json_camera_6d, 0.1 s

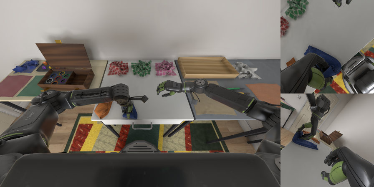R 138 4 619, -47 40 78, -85 -45 -28, 24, tips 15 27 124, 21 66 125, 4 67 125, -13 67 122, -27 68 110. L -67 131 569, -6 90 43, -10 42 -90, 17, tips 15 -32 124, 21 -63 125, 4 -64 125, -12 -60 122, -27 -61 109. Base. Head 0 55. Camera 1362, 0 -57 -82
{"right": {"position": [0.138, 0.004, 0.619], "rotation": [-0.243, 0.794, -0.557, -0.846, -0.455, -0.279], "gripper": 0.024, "thumb": [0.015, 0.027, 0.124], "index": [0.021, 0.066, 0.125], "middle": [0.004, 0.067, 0.125], "ring": [-0.013, 0.067, 0.122], "little": [-0.027, 0.068, 0.110]}, "left": {"position": [-0.067, 0.131, 0.569], "rotation": [0.993, 0.096, -0.064, -0.099, 0.425, -0.900], "gripper": 0.017, "thumb": [0.015, -0.032, 0.124], "index": [0.021, -0.063, 0.125], "middle": [0.004, -0.064, 0.125], "ring": [-0.012, -0.060, 0.122], "little": [-0.027, -0.061, 0.109]}, "base": [0.000, 0.000, 0.000], "head": [-0.002, 0.961]}

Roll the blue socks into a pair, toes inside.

{"right": {"position": [0.138, 0.004, 0.619], "rotation": [-0.243, 0.794, -0.557, -0.846, -0.454, -0.279], "gripper": 0.024, "thumb": [0.015, 0.027, 0.124], "index": [0.021, 0.066, 0.125], "middle": [0.004, 0.067, 0.125], "ring": [-0.012, 0.067, 0.122], "little": [-0.027, 0.069, 0.110]}, "left": {"position": [-0.066, 0.125, 0.569], "rotation": [0.996, 0.072, -0.051, -0.071, 0.314, -0.947], "gripper": 0.017, "thumb": [0.015, -0.032, 0.124], "index": [0.021, -0.063, 0.126], "middle": [0.004, -0.064, 0.125], "ring": [-0.012, -0.059, 0.122], "little": [-0.027, -0.061, 0.109]}, "base": [0.000, 0.000, 0.000], "head": [-0.004, 0.961]}
